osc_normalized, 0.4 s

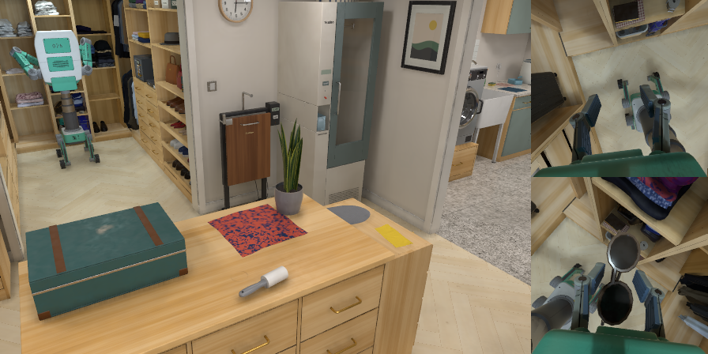R 388 -135 489, 48 23 -85, 42 -91 -1, 46. L 375 136 487, 21 0 -98, 0 -100 0, 62. Base. Camera -5409 371 1465, 79 -46 -40, -50 -87 0

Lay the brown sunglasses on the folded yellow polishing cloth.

[-0.001, 0.000, 0.000, 0.000, 0.000, 0.000, 0.26, 0.000, -0.002, 0.000, 0.000, 0.000, 0.000, -0.07, -0.576, -0.035, 0.000]
